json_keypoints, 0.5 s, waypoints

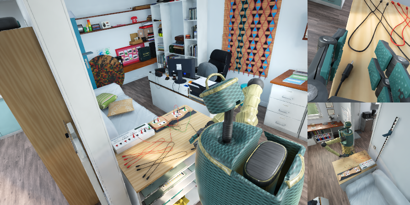R 457 -261 889, 17 93 -33, 98 -18 1, 44. Base. Camera -257 654 1954, 69 -54 -48, -66 -74 -13
{"arm": {"points": [436.6, -372.8, 928.6, 425.7, -255.7, 888.5, 488.7, -267.2, 889.0]}, "base": [0.0, 0.0, 0.000]}

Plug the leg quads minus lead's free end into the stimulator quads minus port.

{"arm": {"points": [432.8, -372.5, 918.0, 424.3, -254.4, 880.5, 487.2, -267.1, 881.0]}}
